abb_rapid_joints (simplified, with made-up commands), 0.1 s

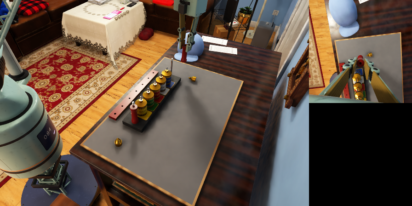R joints -24 36 92 0 51 159, 777 339 201, 1 0 -100, 72 -70 1, 28. Torso joints 186. Camera 622 -562 707, 0 70 -71, 100 0 0
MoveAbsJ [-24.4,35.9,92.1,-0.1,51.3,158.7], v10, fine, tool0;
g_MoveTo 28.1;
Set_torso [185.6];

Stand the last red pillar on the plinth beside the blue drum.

MoveAbsJ [-24.2,32.1,94.3,-0.1,53.7,158.5], v300, fine, tool0;
g_MoveTo 21.8;
